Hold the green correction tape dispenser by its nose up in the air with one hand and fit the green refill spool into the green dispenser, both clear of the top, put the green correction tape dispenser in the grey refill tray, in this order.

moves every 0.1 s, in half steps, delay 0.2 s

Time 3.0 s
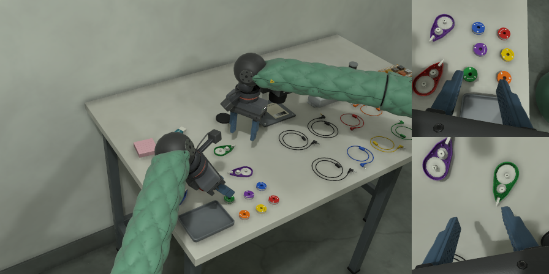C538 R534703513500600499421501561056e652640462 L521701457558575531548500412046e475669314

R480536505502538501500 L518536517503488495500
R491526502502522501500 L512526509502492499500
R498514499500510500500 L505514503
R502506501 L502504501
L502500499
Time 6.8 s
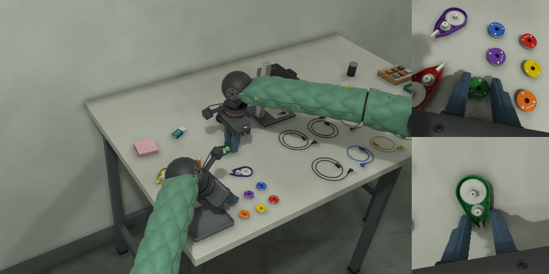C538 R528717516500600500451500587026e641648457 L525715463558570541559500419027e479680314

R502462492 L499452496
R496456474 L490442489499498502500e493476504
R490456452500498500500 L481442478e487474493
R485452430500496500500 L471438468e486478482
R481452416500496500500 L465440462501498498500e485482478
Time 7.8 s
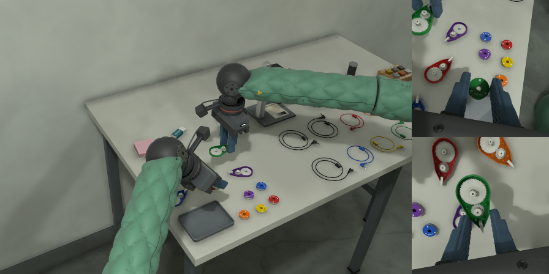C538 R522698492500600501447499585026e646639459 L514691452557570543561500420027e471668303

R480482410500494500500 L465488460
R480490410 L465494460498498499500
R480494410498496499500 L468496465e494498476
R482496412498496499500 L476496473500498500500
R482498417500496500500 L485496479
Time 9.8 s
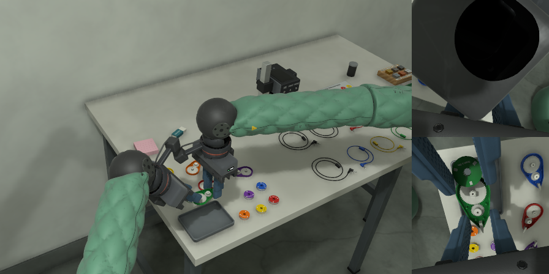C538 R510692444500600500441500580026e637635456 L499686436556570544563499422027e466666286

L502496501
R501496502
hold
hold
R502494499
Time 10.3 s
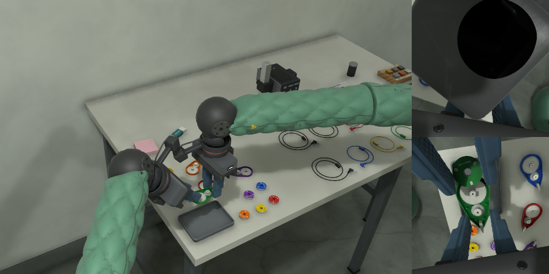C538 R510692444500600500440500580026e637634456 L499686436556570544563499422027e466665286

hold
hold
L506498502
L509498504
L515498506
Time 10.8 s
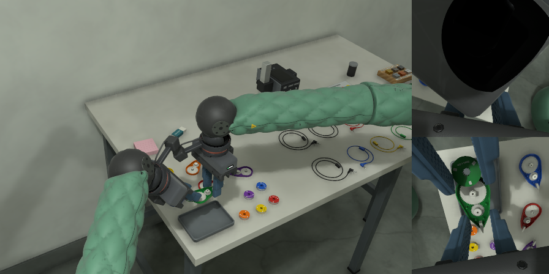C538 R510692444500600500441500580026e637634456 L499686436556570544563499422027e466665286

L516496508
L518498509501500498500
L518498509
L514498508
L511498505
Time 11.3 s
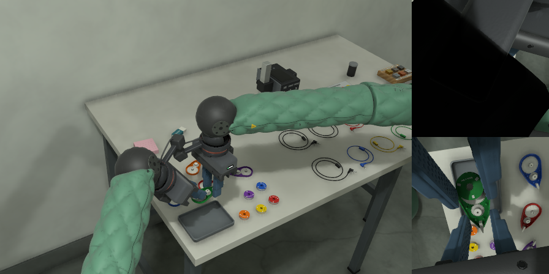C538 R510692444500600500440500580026e637634456 L502686438556570545563499422027e466666288

L508498502
L506500502
L504500501
L502502501
L502502499
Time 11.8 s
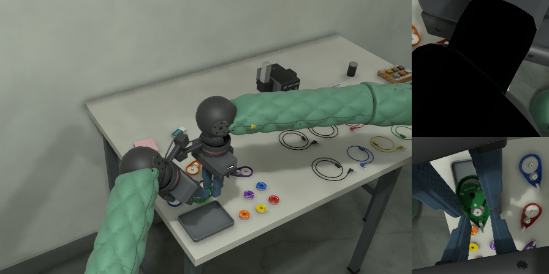C538 R510692444500600500440500580026e637634456 L504687440556569545563499422027e467667290

L502502499
hold
hold
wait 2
L504500499
hold
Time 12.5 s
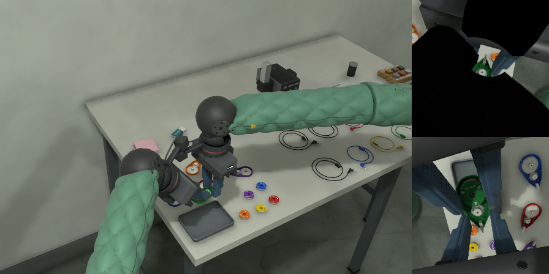C538 R510692444500600500440500580026e637634456 L504688440556569545563499422027e467667290

L502500499
hold
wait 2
L502496501500500500510
L502496501500500500506
hold
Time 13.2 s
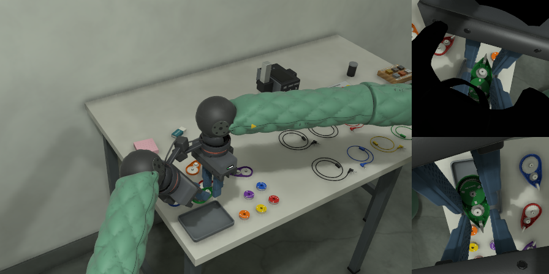C538 R510692444500600500440500580026e637634456 L504688440556569545563499422027e467668290

hold
L504494499
L502492499
L497488495
L494482492
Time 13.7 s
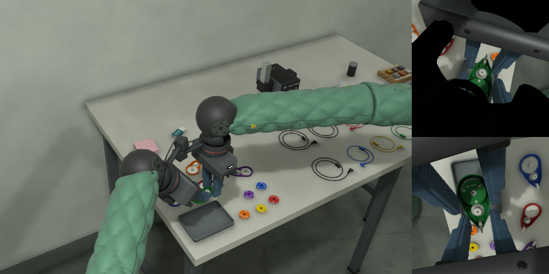C538 R510692444500600500441500580026e637634456 L504688440557569545563499422033e467668290

L482476483
L467472469
L450472456e491486473
L438468446
L437470448
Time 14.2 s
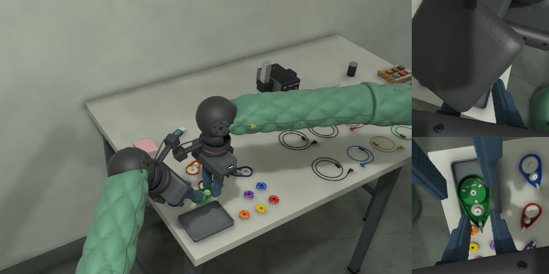C538 R510692444500600500440500580026e637634456 L498683434556569545563499422033e466666286

L446472455
L460478465
L475484477
L488492489
R504498501 L497496495
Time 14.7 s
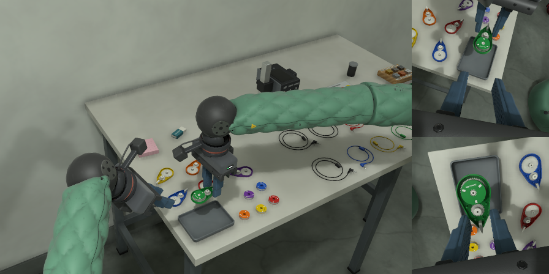C538 R510692444500600500441500580026e637634456 L483677423557569545563499422033e463661274

L501496498
hold
R502496499
hold
R502496499
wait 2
R502508499
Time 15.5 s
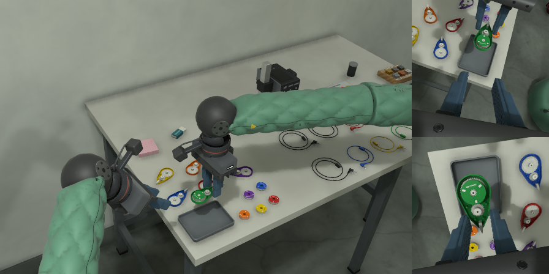C538 R510692444500600500440500580026e637635456 L482677422557569545563499422033e463661273

R502524499
R502546501
R502564501499498502500
R502572499
R502564501499498502500 L504496501
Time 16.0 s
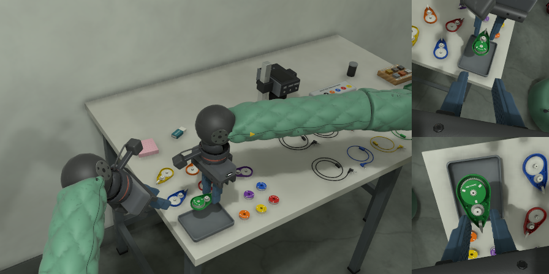C538 R510699444500600500440500580026e636637456 L482677422557569545563499422033e463661273

R501552498
R502538499500498500500
R502522499
R502514499
R502508501
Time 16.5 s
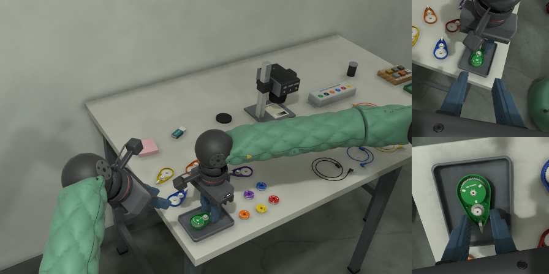C538 R510715444500600500439500579026e636646455 L482677422557569545563499422033e463661273

R502504501
hold
hold
R502498499500500500514
hold
hold
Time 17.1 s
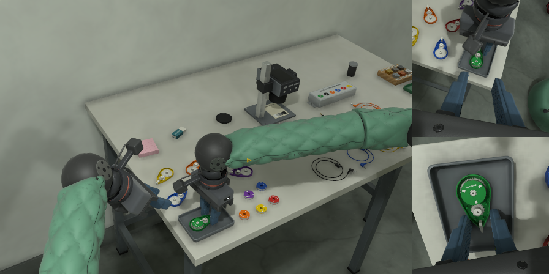C538 R510717444499600500439500579026e636648455 L482677422557569545563499422033e463661273

L502496499
R504496499
R504486499
R502472501
R502446501
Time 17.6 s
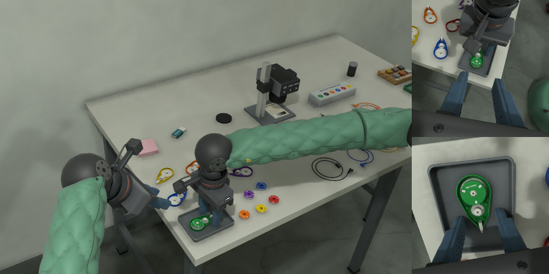C538 R510717444500600500439500579040e636648455 L482677422557569545563499422033e463661273

R502426499
R502408499
R502406499
R502428499
R502450501
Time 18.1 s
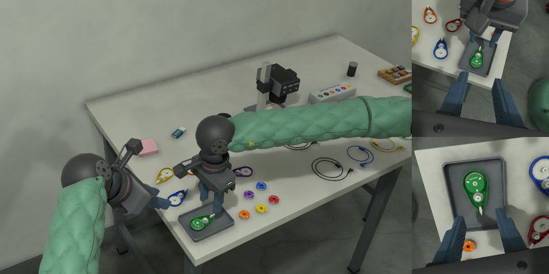C538 R510704444499600500439500579040e637640456 L482677422557569545563499422033e463661273

R502476501
hold
hold
hold
hold
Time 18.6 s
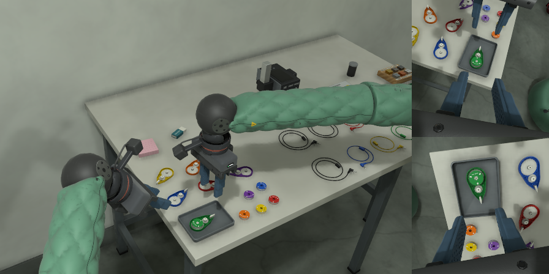C538 R510691444500600500439500579040e637635456 L482677422557569545563499422033e463661273

hold
hold
R505498497
hold
R502496499
R502496501
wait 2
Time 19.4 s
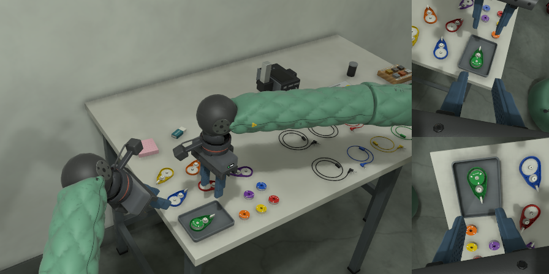C538 R510691444500600500439500579040e637635456 L482677422557569545563499422033e463661273

hold
hold
hold
hold
hold
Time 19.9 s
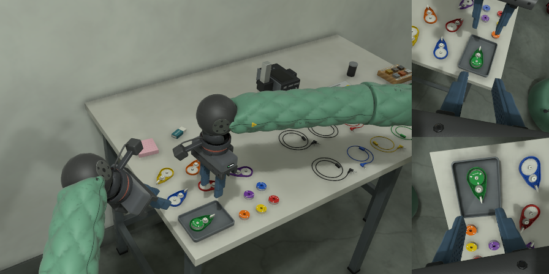C538 R510691444500600500439500579040e637635456 L482677422557569545563499422033e463661273

hold
hold
hold
hold
hold
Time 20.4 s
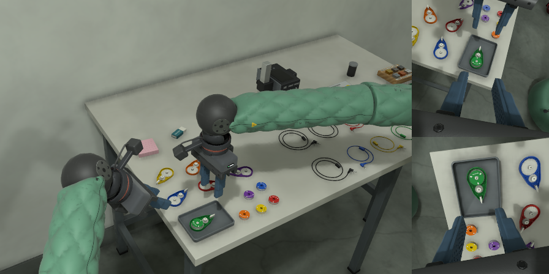C538 R510691444500600500439500579040e637635456 L482677422557569545563499422033e463661273

done
